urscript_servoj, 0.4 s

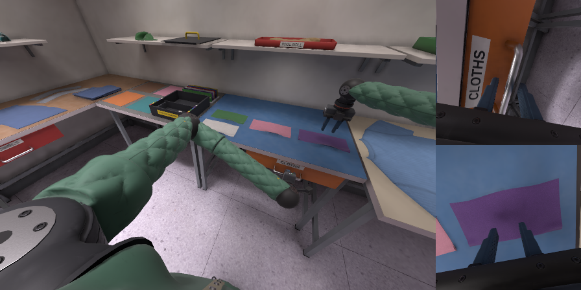R joints 95 35 -99 75 95 -85 42, 953 -238 833, 0 0 -100, -4 -100 0, 37. L joints 76 19 -111 114 2 -91 21, 707 -99 662, 90 -5 -42, -42 -1 -91, 35. Torso joints 506. Base. Camera 141 32 1273, 69 31 -66, 41 -91 -1
servoj([1.6556, 0.6126, -1.7226, 1.3079, 1.6559, -1.4814, 0.7281]) # right
rq_move(169) # right
servoj([1.3277, 0.3237, -1.9425, 1.9967, 0.0404, -1.5866, 0.3647]) # left
rq_move(175) # left
set_torso([0.506])
set_base([0.000, 0.000, 0.0000])

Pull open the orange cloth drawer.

servoj([1.3274, 0.3228, -1.9422, 1.9959, 0.0407, -1.5868, 0.3642]) # left
rq_move(255) # left
set_base([0.000, 0.000, -0.0001])
